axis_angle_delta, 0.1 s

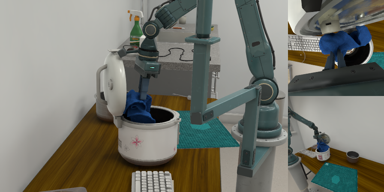R 365 125 1010, 9 8 -99, 72 -70 1, 10. Camera -334 1418 1444, 45 -85 -28, -88 -48 2

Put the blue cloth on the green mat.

position: 0.0 -0.8 1.0; rotation: -0.26 0.18 -0.95 1.6; gripper: 0.5
